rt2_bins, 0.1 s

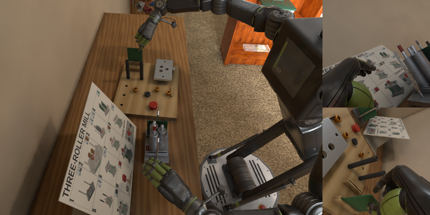R 570 -484 135, 50 1 -87, 28 94 18, 11, tips 15 29 124, 15 65 126, 7 44 74, -10 40 66, -21 39 60. L 581 205 107, 44 -67 -60, -42 44 -80, 96, tips 15 12 123, 21 -106 124, 4 -106 125, -13 -107 122, -28 -104 102. Base. Camera 668 555 839, -14 -65 -74, -99 16 5

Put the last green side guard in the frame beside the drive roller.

0 128 128 125 128 128 128 226 128 128 128 128 128 128 128 128 128 128 128 128 128 128 128 128 128 128 128 128 128 0 128 128 128 128 128 128 128 128 128 128 128 128 128 128 128 128 128 128
